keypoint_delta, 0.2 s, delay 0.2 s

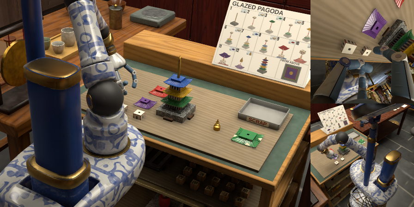R -83 876 1628, 41 88 -24, 77 -48 -42, 45, tips 0 16 116, 33 19 146, -33 18 147. Base. Camera 1777, 2 50 87, 100 -4 0

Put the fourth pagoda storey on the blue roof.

R467532488501499501495505505t500500501i500500500m500500500 B500500500
